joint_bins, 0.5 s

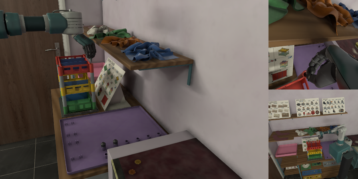R joints 90 19 -95 90 56 -107 136, 604 -49 381, 16 4 -99, 40 -92 3, 16, tips 15 30 125, 21 62 126, 4 61 125, -12 55 122, -28 57 109. Torso joints 879. Base. Camera -66 -1144 679, 64 67 -38, 73 -69 1

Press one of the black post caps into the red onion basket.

134 127 112 130 133 140 139 2 129 134 125 128 124 126 128 127 128 128 128 128 128 128 128 128 128 128 128
